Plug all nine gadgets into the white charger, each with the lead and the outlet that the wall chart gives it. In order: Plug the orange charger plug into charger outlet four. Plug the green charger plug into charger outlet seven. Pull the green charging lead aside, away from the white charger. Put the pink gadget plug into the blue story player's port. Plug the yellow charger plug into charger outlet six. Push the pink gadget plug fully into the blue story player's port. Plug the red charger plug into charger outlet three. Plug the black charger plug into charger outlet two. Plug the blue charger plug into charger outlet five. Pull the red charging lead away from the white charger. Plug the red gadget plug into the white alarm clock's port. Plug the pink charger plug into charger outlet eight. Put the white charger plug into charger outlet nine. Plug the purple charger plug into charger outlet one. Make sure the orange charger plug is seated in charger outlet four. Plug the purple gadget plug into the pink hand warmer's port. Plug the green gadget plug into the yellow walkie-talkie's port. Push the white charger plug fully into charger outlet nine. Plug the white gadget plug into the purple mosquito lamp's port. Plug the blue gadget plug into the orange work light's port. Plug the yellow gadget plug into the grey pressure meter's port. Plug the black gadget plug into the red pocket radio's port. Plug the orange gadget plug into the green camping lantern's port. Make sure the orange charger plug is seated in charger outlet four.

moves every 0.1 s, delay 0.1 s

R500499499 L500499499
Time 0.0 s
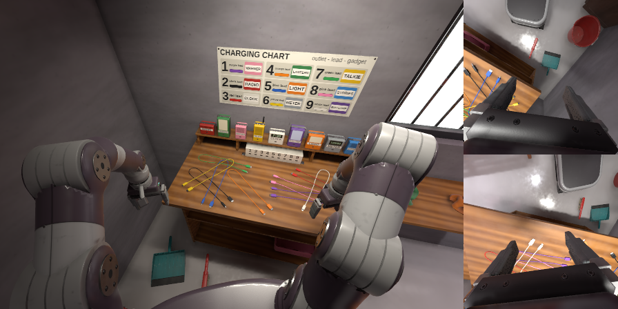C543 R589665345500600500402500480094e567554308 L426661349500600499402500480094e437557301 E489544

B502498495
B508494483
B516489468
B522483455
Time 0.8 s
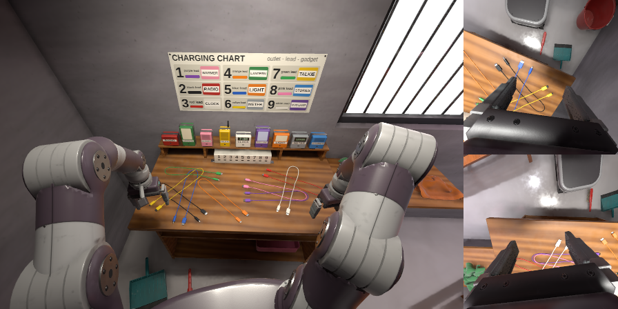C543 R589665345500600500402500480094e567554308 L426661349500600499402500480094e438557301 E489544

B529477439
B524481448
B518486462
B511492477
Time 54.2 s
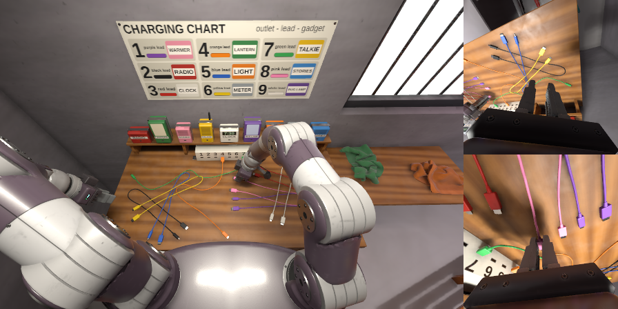C552 R509688366471595509471500404012e536576320 L397651321521595524413507548023e426547280 E500552

R530474507499516500500
R541485509499518500500
R547492511500518500500
R549495511500518499500
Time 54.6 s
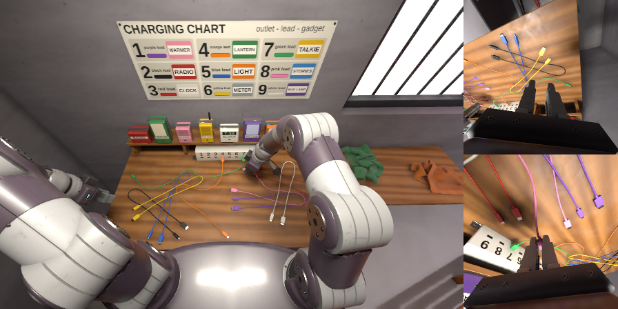C552 R523679370473595516448500415012e545569318 L397651321521595524413507548023e426547281 E500552

R550496511500518499500
R550496511500518499500
R551496511500518499500
R551496512500518499500
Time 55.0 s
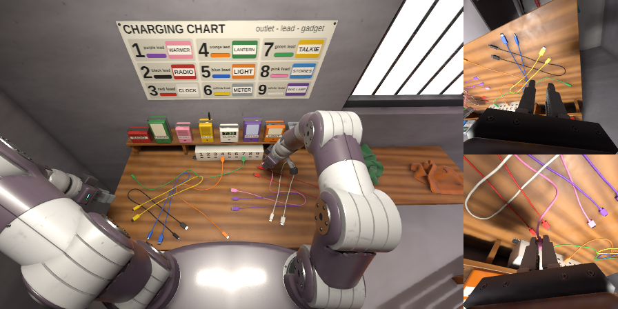C552 R544677375479595522427500432012e555569318 L397651321521595524413507548023e425547280 E500552

R551496512500518499500
R550496511500518499500
R549494511501518500500
R550492512501518500500
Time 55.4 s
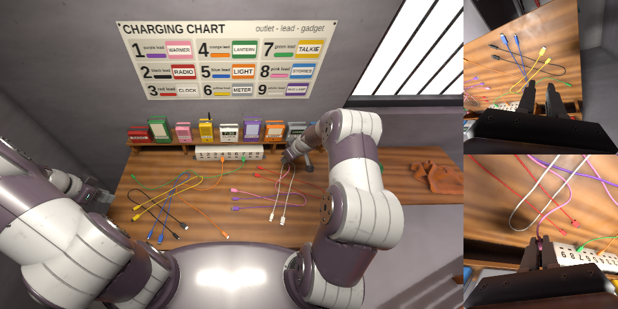C552 R566675381486595527411500454012e565570319 L397651321521595524413507548023e425547280 E500552

R550490512500518499500
R548489511500518499500
R546488511500518499500
R544488512500517499500
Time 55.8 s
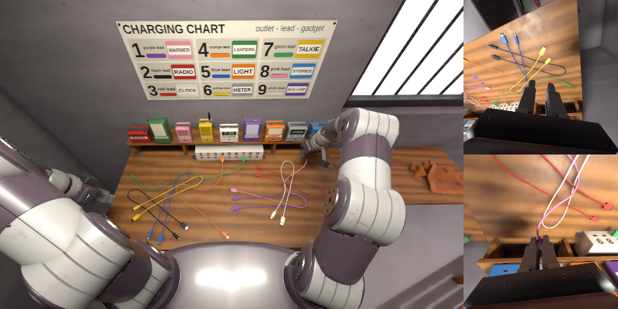C552 R587671387493595530402499480012e573571320 L397651321521595524413507548023e425547280 E500552

R535490515500513499500
R524494516501509499500
R512497514501505499500
R503499510
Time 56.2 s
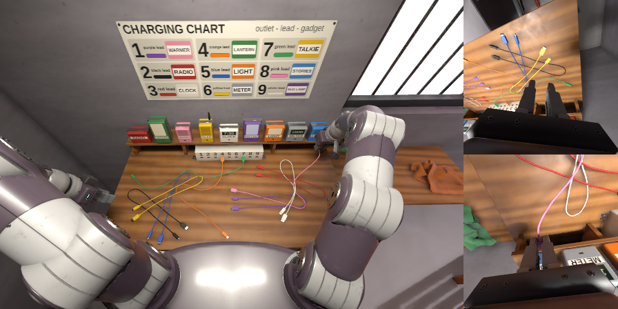C552 R600667393499595531400500497012e577575323 L397651321521595524413507548023e425547280 E500552

R500499505
hold
hold
hold
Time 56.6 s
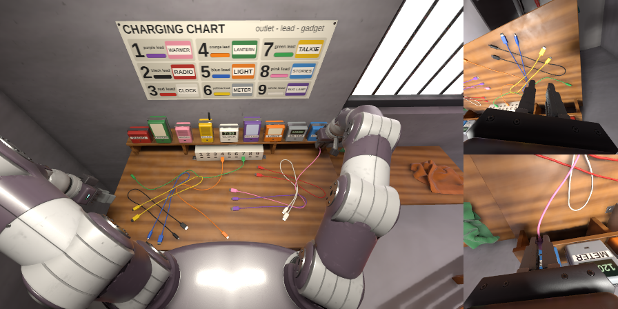C552 R600667396500595531400500498012e577576324 L397651321521595524413507548023e425547280 E500552

hold
hold
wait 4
R501500502
R502501505
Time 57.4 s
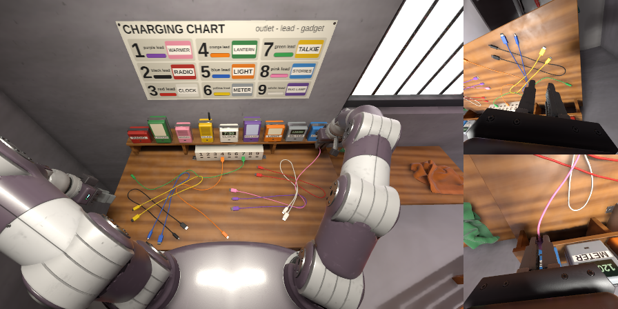C552 R601667396500595531400500498012e577577324 L397651321521595524413507548023e425547280 E500552

R503501508
R504500510501500500500
R503499509
R501499508
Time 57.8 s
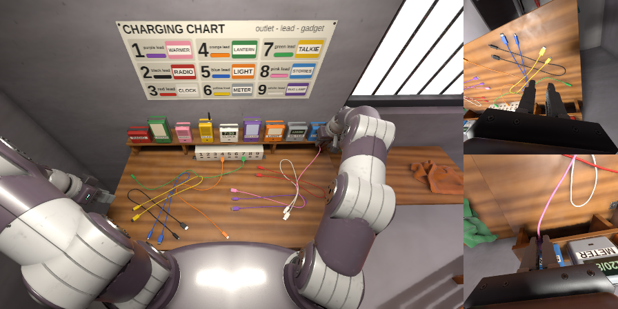C552 R602668400499595531400500498012e578580326 L397651321521595524413507548023e425547280 E500552

R500498507
R500498507
R500498508
R501498508
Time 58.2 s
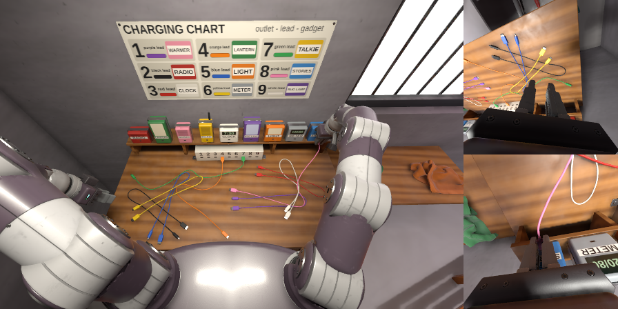C552 R602668403499596530400500498012e578583329 L397651322521595524412507548023e425547281 E500552

hold
hold
R500499501501501500500
R500499497
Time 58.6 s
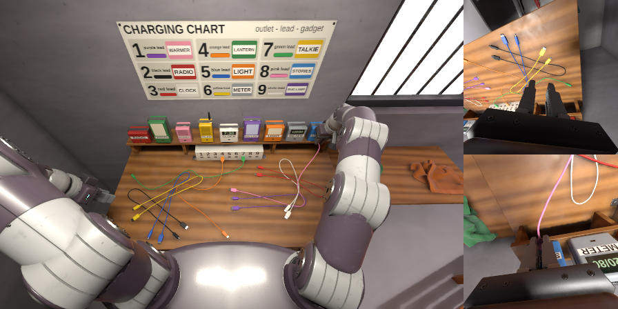C552 R602668403499596529400500498012e578583329 L397651321521595524413507548023e425547281 E500552

R500499496500500500500
hold
hold
R500499498500500500510
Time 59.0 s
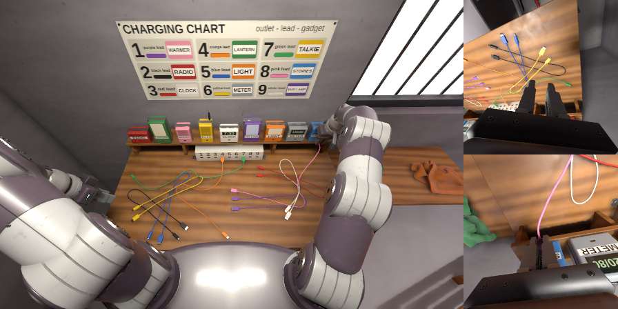C552 R602668402499596530400500498012e578582327 L397651321521595524413507548023e425547280 E500552

hold
hold
hold
R500499499
hold
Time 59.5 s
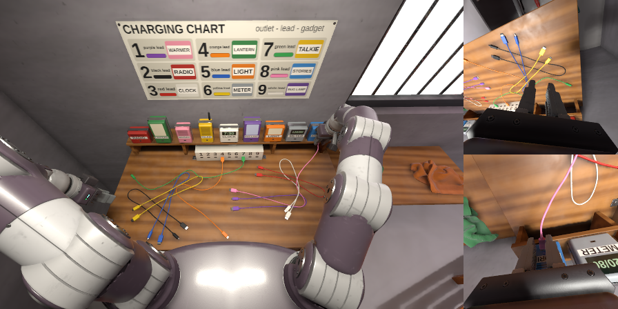C552 R602668402499596530400500498022e578582328 L397651321521595524412507548023e425547280 E500552

hold
hold
R500495496 L500500501500497500503
R500491492 L500500504500494500508
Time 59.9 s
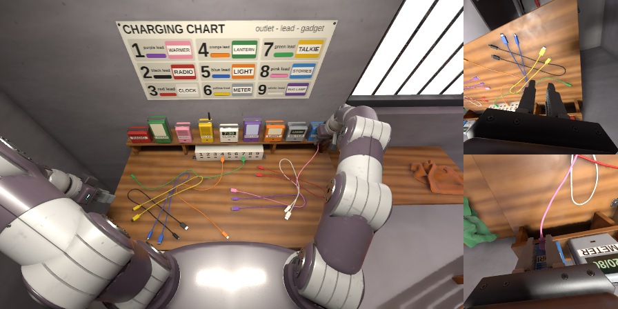C552 R602668401499596530400500498022e578581327 L397651321520595524412507547023e425547280 E500552

R500486483500498501500 L500500507500489501500
R500482474500496501503 L500501510501485501500
R501483464500494501500 L501502511501483501500
R501486455500492501500 L501502512500481501500
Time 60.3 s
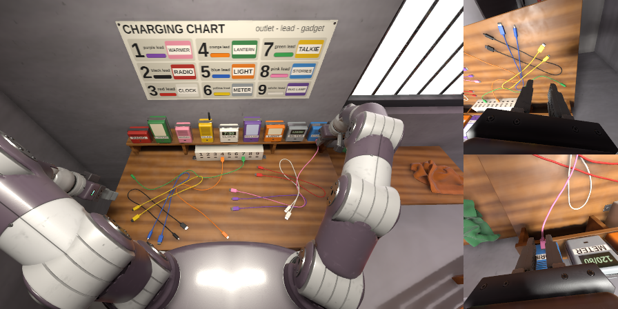C552 R602662393498595530400499494025e578570319 L397652325515595528405506530031e427547281 E500552

R501488450499491501500 L501501513500481501500
R501489447499490502500 L500501514500481501500
R501490447499490502500 L500502513500481501500
R501490447499490502500 L501502513500482501500
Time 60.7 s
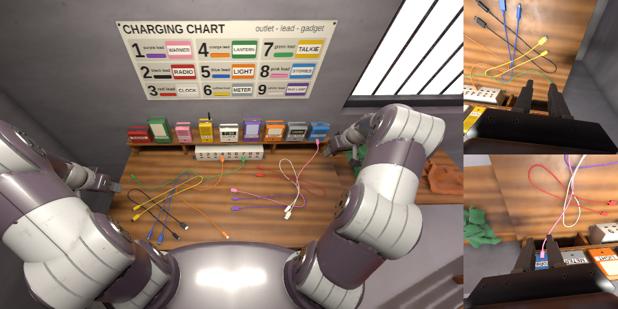C552 R603657371492595530402498480025e578559306 L397653332504595530400504501031e429546284 E500552

R501492447499489502500 L501502513500482501500
R501493447499489502500 L501501513501481501500
R501494446498490502500 L502502512500481501500
R501494446498490502500 L502501511500482501500
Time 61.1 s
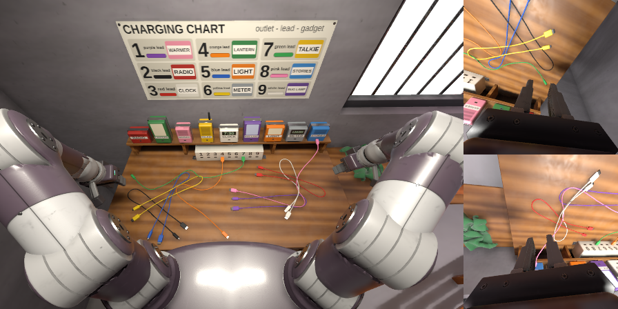C552 R604653348485595528406496465025e578552292 L398654338494596529404503472031e430546289 E500552

R501495448499490501500 L503503507500481500500
R501496453499491501500 L504505502500481500500
R501496464498493501500 L504507498500481500500
R501497476498495501500 L503510496500481500500
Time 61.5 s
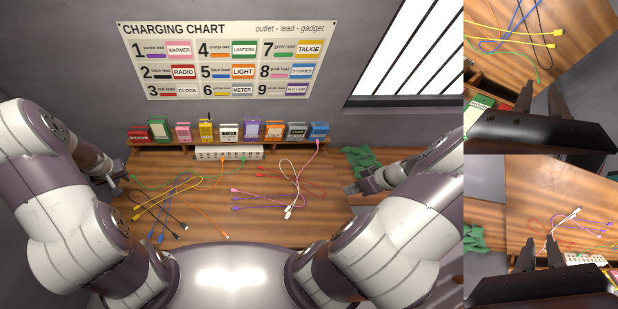C552 R605651327480595526412494453025e577548282 L399656341486596525416501446031e432546293 E500552

R500499489 L502511494500481500500
R500500497 L501512493499481500500
L501512493499481500500
R500499499 L501512492499481500500
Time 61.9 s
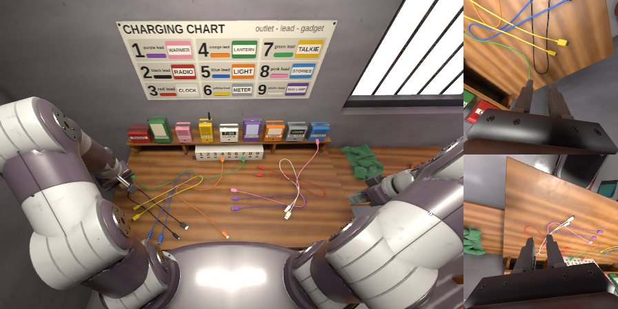C552 R605651323479595524413493451025e577548281 L400662338479596518435500424031e433549296 E500552

L501512491499481500500
L501512492499481500500
L500511492499481500500
L500511492499481500500
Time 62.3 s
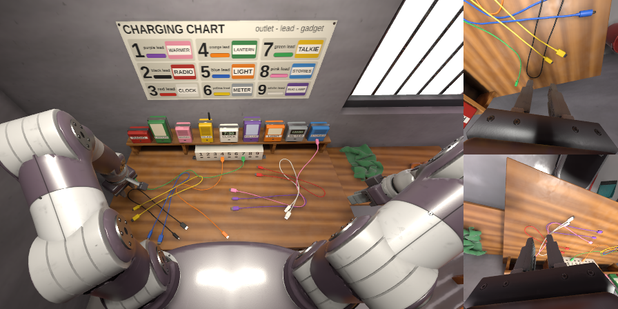C552 R605651323479595523413493451025e577548281 L400667335474596510460499408031e434555297 E500552

L501511492499481500500
L501512492499481500500
L500512492499482500500
L500512492500482499500
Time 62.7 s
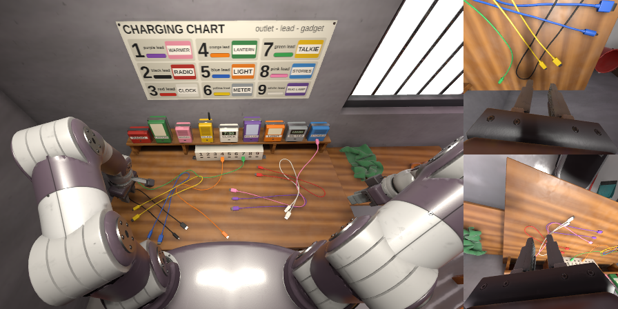C552 R605651323479595523413493451025e577548281 L400673332472596500488497401031e434560299 E500552

L501512493500481499500
L501512492499481500500
L501512492499481500500
L500512492499481499500
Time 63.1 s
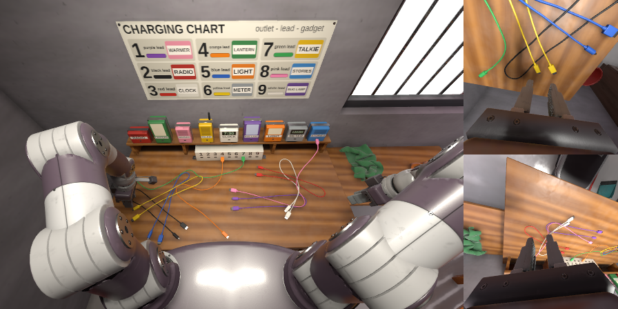C552 R605651323479595523413493451025e577548281 L401678328474596491518496402031e433565302 E500552

L500512492499482499500
L500512493500482499500
L500512492500481499500
L500511492499482500500
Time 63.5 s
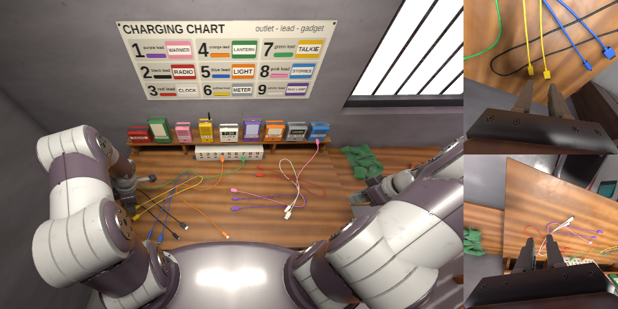C552 R605651323479595523413493451025e577548281 L401684325479596483545494411031e430570305 E500552

L501511493499483500500
L501510493500484499500
L500507495500488499500
L500504497500493500500
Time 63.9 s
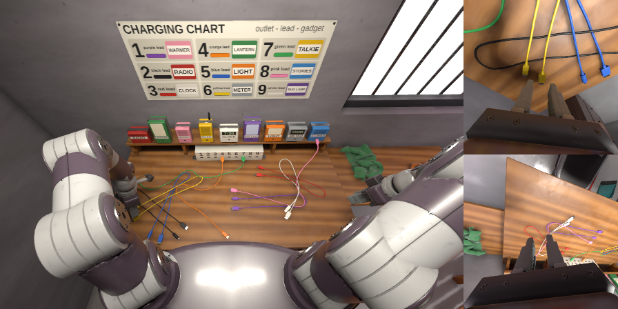C552 R605651323479595523413493451025e577548281 L401689323484596478565493424031e428573306 E500552

L500501498501497500500
L500500498500499500500
hold
L500500500500500500500
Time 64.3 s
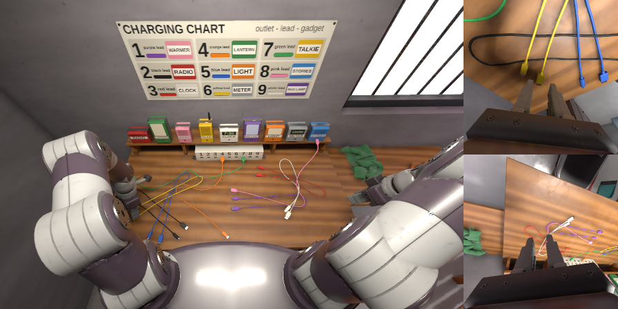C552 R605651323479595523413493451025e577548281 L401690322486596476570493429031e427575307 E500552

hold
hold
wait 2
L500504499
L500509499501500500497
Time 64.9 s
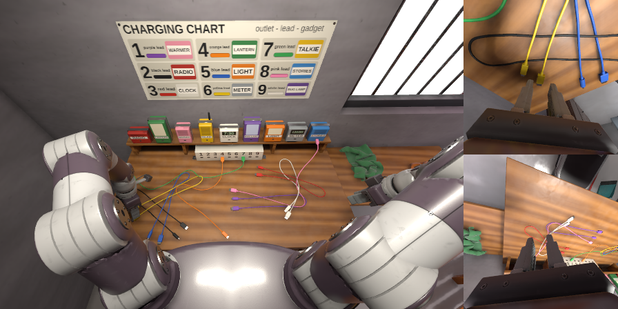C552 R605651323479595523413493451025e577548281 L401690322486596477570493429031e427575307 E500552

L501514499
L501516499
L501512499
L500507500
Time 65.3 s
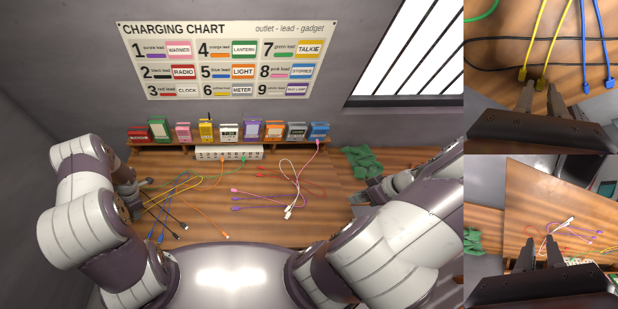C552 R605651323479595523413493451025e577548281 L402697322486596477570493429028e426580309 E500552

hold
L500500499
L500499499500500500471
hold
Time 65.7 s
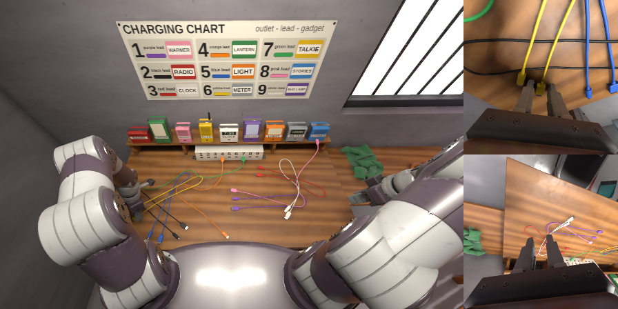C552 R605651323479595523413493451025e577548281 L401698322486596477570493429023e425581309 E500552

hold
hold
hold
hold
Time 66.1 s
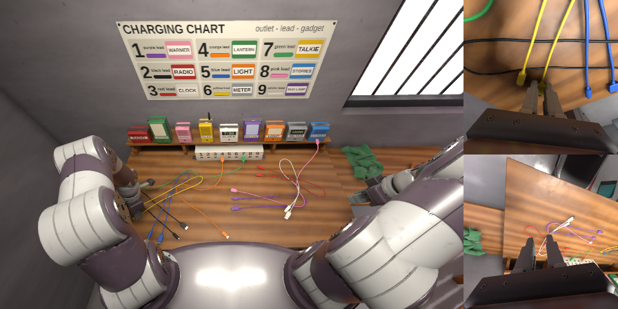C552 R605651323479595523413493451025e577548281 L401698322486596477570493429015e425581309 E500552

hold
L500496499
L500490499500501500500
L501481500500504500500
L503474501500507500500
